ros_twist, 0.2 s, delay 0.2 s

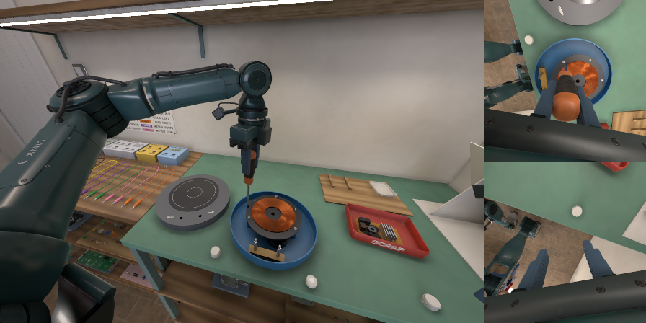R 367 -310 175, -1 -1 -100, 64 -77 0, 54. L 462 141 248, -1 1 -100, 97 -23 -1, 29. Base. Camera 114 32 481, 80 30 -51, 35 -94 0

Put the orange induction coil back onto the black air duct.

right_twist: {linear: {x: 0.000, y: 0.000, z: 0.000}, angular: {x: 0.00, y: 0.00, z: 0.00}}
right_gripper: {position: 0.054}
left_twist: {linear: {x: -0.014, y: -0.013, z: -0.088}, angular: {x: 0.00, y: 0.00, z: 0.00}}
left_gripper: {position: 0.000}
cmd_vel: {linear: {x: 0.000, y: 0.000}, angular: {z: 0.00}}
